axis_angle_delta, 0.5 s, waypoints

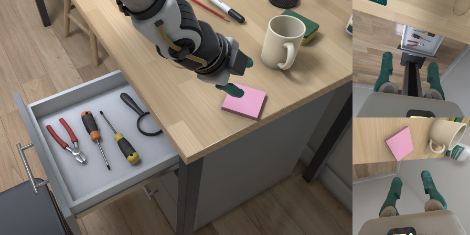R 624 -219 879, 66 -6 -75, 66 53 54, 40. L 470 173 1012, 0 0 -100, 0 -100 0, 72. Camera 292 -545 1336, 32 52 -79, 86 -51 1

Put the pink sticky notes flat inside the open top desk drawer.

right position: 5.8 2.7 -5.6; rotation: 0.79 -0.51 -0.34 30.6
left position: 0.0 -0.1 0.0
